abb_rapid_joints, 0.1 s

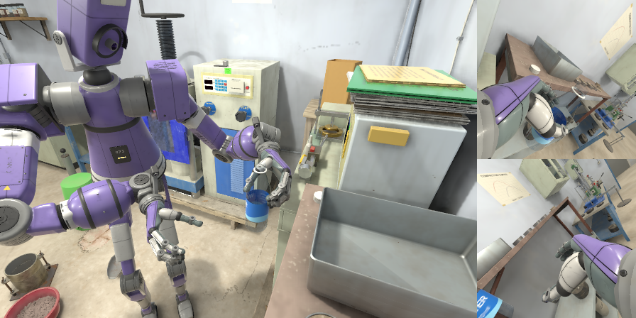R joints 71 11 -100 113 -30 -91 173, 432 148 8, 60 77 -23, 79 -61 0, 78, tips 15 0 125, 21 93 126, 4 93 125, -12 94 122. L joints 8 35 35 122 75 -58 51, 449 324 99, 48 -81 -34, -86 -51 0, 48, tips 15 -12 124, 20 -75 125, 4 -75 126, -13 -75 121. Torso joints 492. Camera 843 115 442, -81 32 -49, 37 93 -1
T_ROB_R: MoveAbsJ [70.6,11.0,-100.3,112.9,-29.8,-90.9,172.5], vmax, fine, tool0;
T_ROB_R: g_MoveTo 77.6;
T_ROB_R: Set_thumb [15.0,0.4,124.9];
T_ROB_R: Set_index [21.0,93.0,125.6];
T_ROB_R: Set_middle [4.0,93.0,125.3];
T_ROB_R: Set_ring [-12.5,93.6,121.7];
T_ROB_L: MoveAbsJ [7.7,34.7,34.9,122.1,75.0,-57.8,51.2], vmax, fine, tool0;
T_ROB_L: g_MoveTo 48.1;
T_ROB_L: Set_thumb [15.1,-12.3,124.3];
T_ROB_L: Set_index [20.5,-75.3,125.3];
T_ROB_L: Set_middle [3.6,-75.5,125.5];
T_ROB_L: Set_ring [-12.9,-74.8,121.5];
Set_torso [491.7];

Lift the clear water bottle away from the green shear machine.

T_ROB_R: MoveAbsJ [70.7,11.1,-100.3,113.0,-29.8,-90.9,172.5], vmax, fine, tool0;
T_ROB_R: g_MoveTo 77.4;
T_ROB_R: Set_thumb [15.1,0.4,124.9];
T_ROB_R: Set_index [21.0,93.1,125.6];
T_ROB_R: Set_middle [4.0,93.4,125.3];
T_ROB_R: Set_ring [-12.5,92.9,121.7];
T_ROB_L: MoveAbsJ [9.8,31.9,26.4,122.2,70.0,-54.6,50.8], vmax, fine, tool0;
T_ROB_L: g_MoveTo 33.3;
T_ROB_L: Set_thumb [15.1,-42.4,118.3];
T_ROB_L: Set_index [20.1,-57.7,121.4];
T_ROB_L: Set_middle [4.1,-66.1,123.3];
T_ROB_L: Set_ring [-11.9,-69.8,120.7];
